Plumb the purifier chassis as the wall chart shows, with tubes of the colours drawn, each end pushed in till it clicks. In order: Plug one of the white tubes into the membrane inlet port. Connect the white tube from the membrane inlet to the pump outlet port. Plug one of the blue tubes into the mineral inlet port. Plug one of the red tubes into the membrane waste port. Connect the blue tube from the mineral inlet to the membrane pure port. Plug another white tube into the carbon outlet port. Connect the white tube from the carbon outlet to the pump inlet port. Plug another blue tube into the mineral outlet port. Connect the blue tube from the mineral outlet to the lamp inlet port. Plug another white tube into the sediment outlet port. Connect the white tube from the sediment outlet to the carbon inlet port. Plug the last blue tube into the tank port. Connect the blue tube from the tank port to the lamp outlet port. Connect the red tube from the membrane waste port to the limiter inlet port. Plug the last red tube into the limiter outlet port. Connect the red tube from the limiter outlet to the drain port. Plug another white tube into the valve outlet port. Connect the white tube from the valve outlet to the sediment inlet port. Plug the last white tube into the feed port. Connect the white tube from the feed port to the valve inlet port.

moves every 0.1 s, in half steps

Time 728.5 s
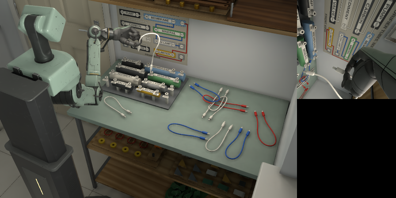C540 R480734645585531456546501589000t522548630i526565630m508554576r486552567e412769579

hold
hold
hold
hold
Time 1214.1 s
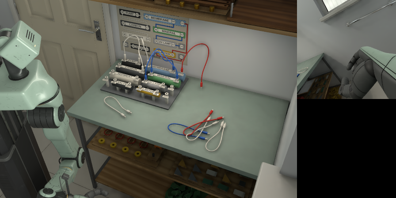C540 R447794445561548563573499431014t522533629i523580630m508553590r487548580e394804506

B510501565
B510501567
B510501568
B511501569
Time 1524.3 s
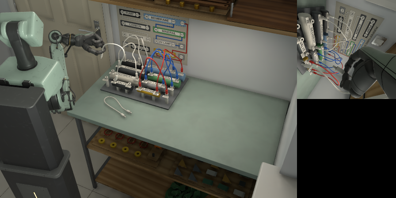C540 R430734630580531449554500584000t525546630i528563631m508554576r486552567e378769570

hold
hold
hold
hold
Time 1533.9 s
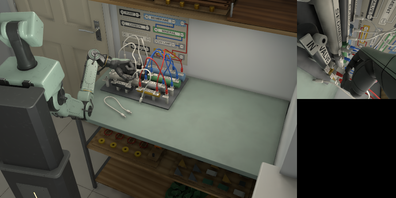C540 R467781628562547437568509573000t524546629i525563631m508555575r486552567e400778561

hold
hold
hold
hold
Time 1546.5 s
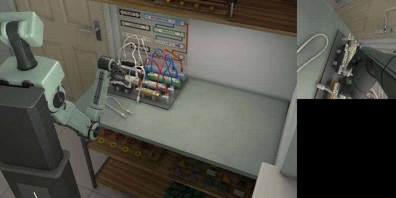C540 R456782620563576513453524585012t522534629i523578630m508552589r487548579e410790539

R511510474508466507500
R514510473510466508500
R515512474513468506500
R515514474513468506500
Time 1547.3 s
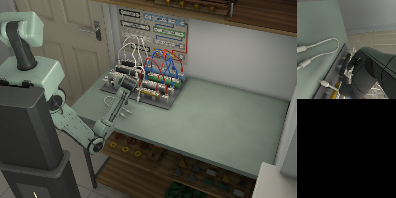C540 R462787610540572557416504554012t522534629i523578630m508552589r487548579e416795521

R522520474522474503500
R524520474525474502500
R523522476527476503500
R526524479527482503500
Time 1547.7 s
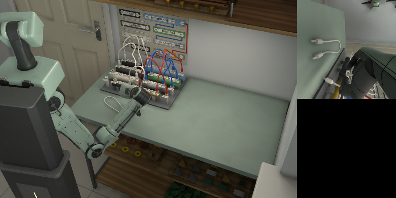C540 R466791605526560576407493537012t522534629i523578630m508552589r487548579e417796515

R525526488523488501500
R524526498519492500500
R520524509513494500500
R515520518
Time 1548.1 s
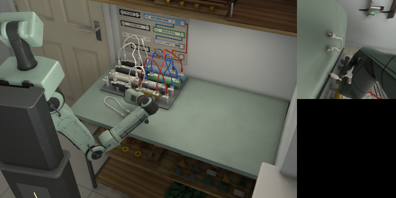C540 R471796606520549585405488529012t522534629i523578630m508552589r487548579e418796512

R509512518
R503504510
hold
hold
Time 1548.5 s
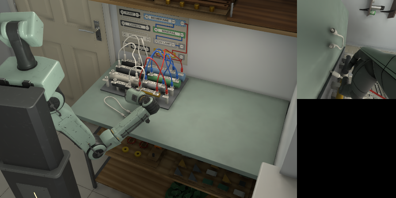C540 R472797608520550584405488530012t522534629i523578630m508552589r487548579e419795513

R503504510497500501500t500501500i500498500
R505510523494500500500
R505512529492500499500t500506498i501494498m500500498r500501498
R505510529494500500500t500502500i500499500m499500500r500500501
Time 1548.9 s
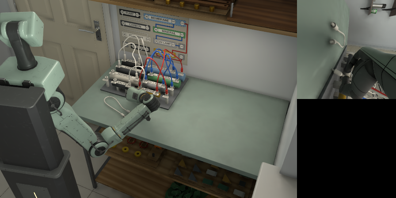C540 R473799613520553582405490530007t522538628i524574629m508552588r487549578e421794516

R504508525496500501500t500503499i500496499m500500499r500500499
R502508520t500499501i500502501m500500501r500500501
R502504511
Rt500498501
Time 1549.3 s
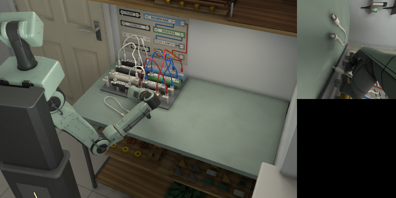C540 R473800616520554581405490530008t522537629i524576630m508552589r487548579e423793519

hold
hold
R499502502t500504500i500497500
R501502504t500505500i500495500
R501502504
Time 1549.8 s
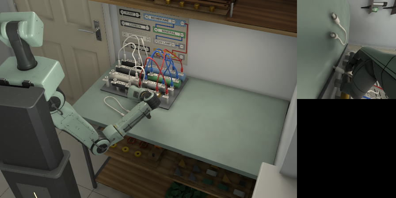C540 R473801617520554581405490530003t522541629i524572631m508552589r487549579e423793519

Rt500503500i501495500
Ri501495500
Rt500502500i501495500
Rt500503500i500495500
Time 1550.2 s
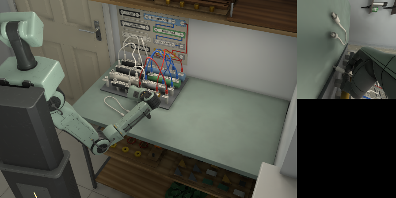C540 R473801617520554581405490530000t522543629i525567631m508552589r487549579e423793519

R498498499t500504500i500495500
R499492497t500505499i501495499
R498484495t500502499i500499499
R492472491t501510494i502490494m500500499r500500499
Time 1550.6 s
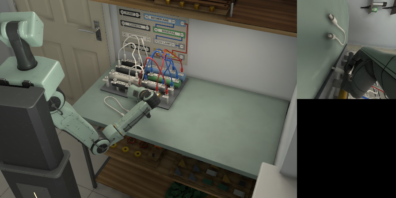C540 R473798616520554581405490530000t522544630i525566631m508552589r487549579e423793519

R491466489t502519489i503482489m500500496r500500496
R494476494t503525484i505477483
Rt503524485i504479485m500500496r500500496
R500500500i504479485m500500496r500500497
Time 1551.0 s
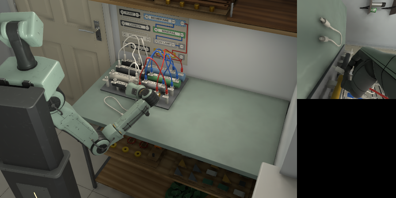C540 R472794615520555581405490530000t523546628i526563630m508552584r487549575e423793518

Rm500500496r500500497
Rm500500496r500501497
Rm500500496r500501497
Rm500500496r500501497
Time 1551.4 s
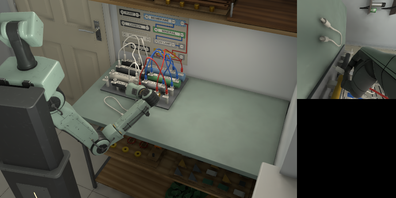C540 R472794615520554581405490530000t523546628i525563630m508552579r487550571e423793518

R494490498498502499500m500501497r500501497
R487480495498506499500
R477470494497512497500m500502498r500501498
R470462496497516497500m500501499r500501499
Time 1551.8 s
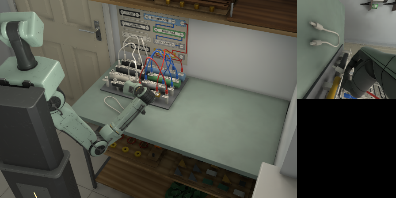C540 R469789614526556579407492537000t523546628i525563630m508554576r487551568e421794518

R459458503495520496500
R449456508493524496500
R440458515494528494500
R437460523494530494500
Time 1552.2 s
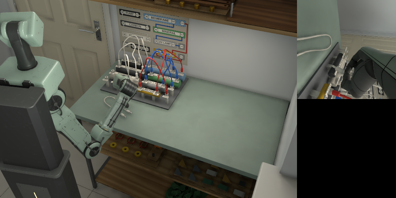C540 R458780616543558569416498554000t523546628i525563630m508554576r487551567e412797517

R440466526494530494500
R445472530494530494500
R451478532493528496500
R455480533493526496500
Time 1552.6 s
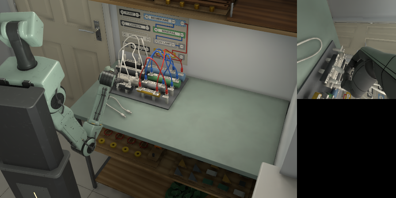C540 R447775622559560554431505572000t523546628i526563630m508554576r487551567e405797521

R458482536494524494500
R461484539494524494500
R464486543493526496500
R465486547494528494500
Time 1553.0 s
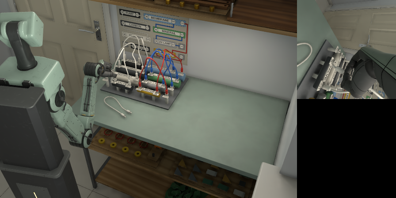C540 R439771630571560537447511584000t523546629i526562630m508554576r487551567e401795530

R468488557494530494500
R471490566494532494500
R478494575492532493500
R485498581492532493500
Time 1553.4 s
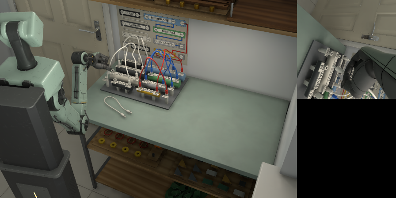C540 R434769644580558515470519593000t523546629i526562629m508554576r487551567e395789546

R497502583492530493500
R506506580494526494500
R515512575495522496500
R517516567495518496500
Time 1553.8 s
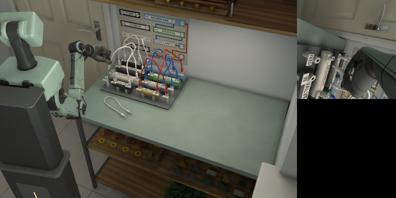C540 R436771660584555495490525596000t523546629i526562629m508554576r487551567e391777563

R519520555497512497500
R519526544499506497500
R517526531500502500500
R514524520500500500500
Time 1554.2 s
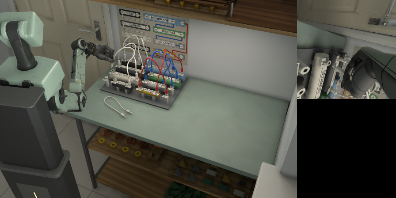C540 R439776669584553489496526596000t523546629i526562629m508554576r487551567e391771570

R509518510
R505508504
hold
hold
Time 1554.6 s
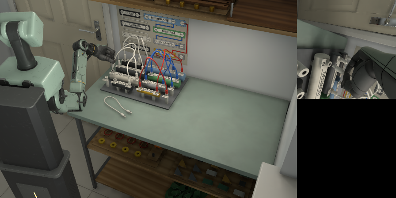C540 R439777670584553489496526596000t523546629i526562629m508554576r487551567e392771570

hold
hold
R500506500
R500510500
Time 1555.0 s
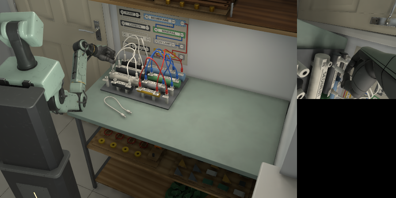C540 R440778670584553489496526596000t523546629i526562629m508554576r487551567e392771570

R499512497
R497510497
R498508499
hold
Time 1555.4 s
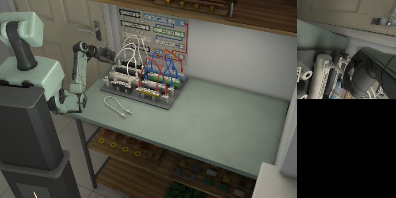C540 R439780670584553489496526596000t523546629i526562629m508554576r487551567e392772569

R504504501
R508504503
R507504504
R505504504
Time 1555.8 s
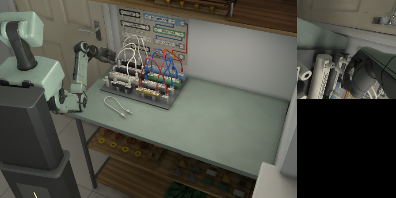C540 R440781670584553489496526596000t523546629i526562629m508554576r487551567e392771569

R504502501
R504502501
hold
R500502500
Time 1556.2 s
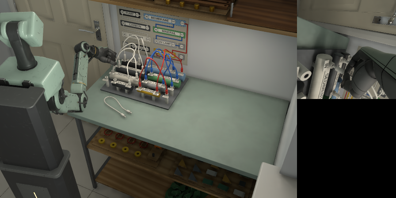C540 R441781671584553489496526596000t523546629i526562629m508554576r487551567e393771569

hold
hold
hold
hold
